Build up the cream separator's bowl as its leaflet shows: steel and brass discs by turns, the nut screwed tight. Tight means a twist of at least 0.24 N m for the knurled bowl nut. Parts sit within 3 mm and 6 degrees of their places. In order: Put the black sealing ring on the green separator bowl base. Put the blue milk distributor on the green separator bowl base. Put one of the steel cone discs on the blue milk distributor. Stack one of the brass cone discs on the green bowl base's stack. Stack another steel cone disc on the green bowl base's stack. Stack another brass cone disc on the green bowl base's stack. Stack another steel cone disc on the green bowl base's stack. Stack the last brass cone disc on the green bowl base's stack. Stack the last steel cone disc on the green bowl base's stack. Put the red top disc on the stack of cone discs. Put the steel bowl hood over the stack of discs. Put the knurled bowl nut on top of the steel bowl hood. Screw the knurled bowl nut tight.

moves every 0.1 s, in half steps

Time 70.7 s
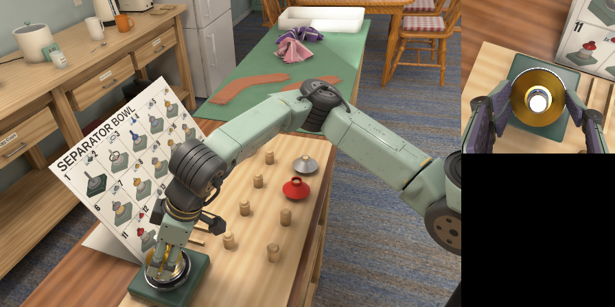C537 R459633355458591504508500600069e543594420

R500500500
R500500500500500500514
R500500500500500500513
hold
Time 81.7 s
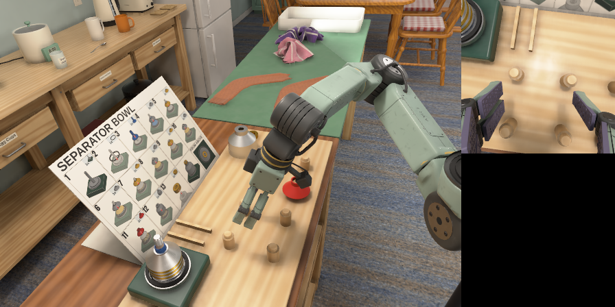C537 R504630384462592511529500596090e586592441

R581512568498532496500
R581514570500532496500
R579516569500530496500
R577522570498528494500
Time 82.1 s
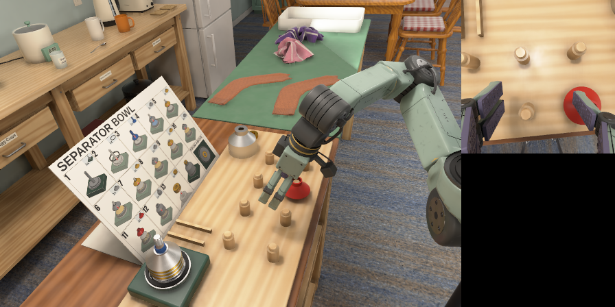C537 R521634398467593518550500587090e607596443

R574530569498526496500
R569540566498524496500
R550552551499518498500
R528560536501512497500
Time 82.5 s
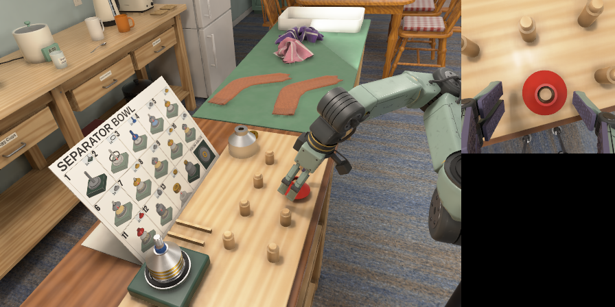C537 R534643411472593522562501578090e626605442

R510550520501506497500
R501536508
R496516502
hold
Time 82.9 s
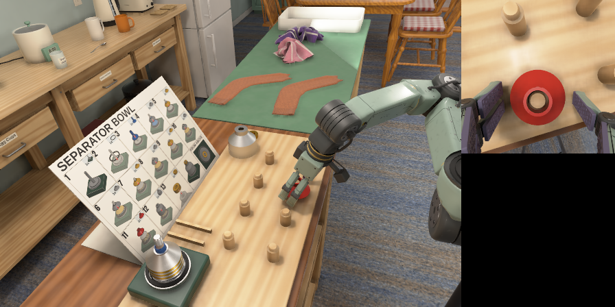C537 R534649412473594522563500577090e628609442

R500500500
hold
R500500500500500500473
hold
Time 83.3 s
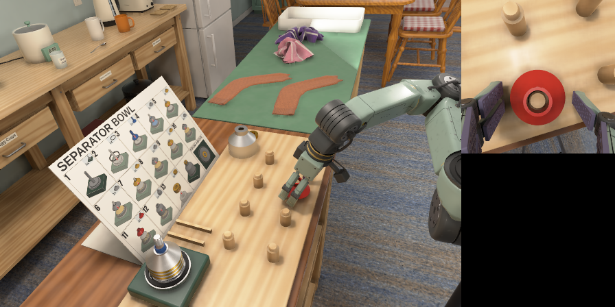C537 R534649412473594522563500577087e628609442

hold
hold
hold
hold
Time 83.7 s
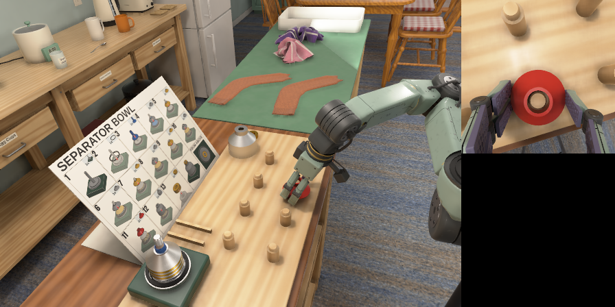C537 R534649412473594522563500577069e628609442

hold
R500500500500500500492
hold
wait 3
R499478498
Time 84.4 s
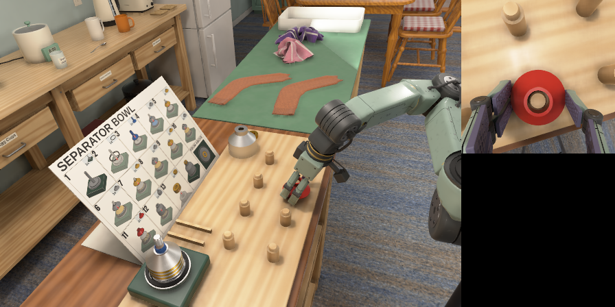C537 R534649412473594522563500577069e628609442

R494456496500498500500
R474438480500494500500
R450434463500490500500
R427440446500486500500
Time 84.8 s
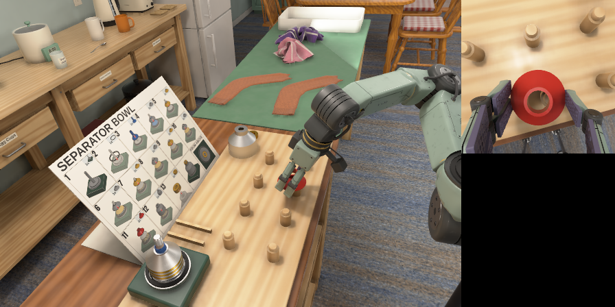C537 R529638408472594521560500580069e620601443

R418454439500484500500
R416462435500482500500
R414466434499480503500
R414466434499480503500
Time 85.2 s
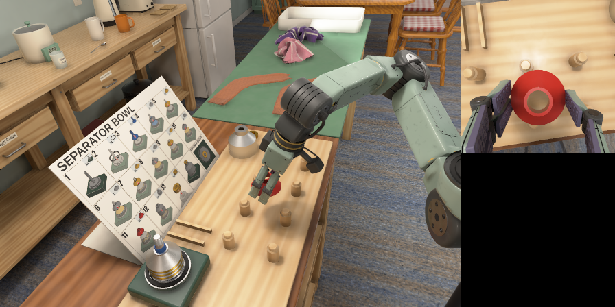C537 R511629395470594518550499587069e597591441

R411464433499478503500
R413466432501478502500
R413468432501480502500
R412470435501480502500
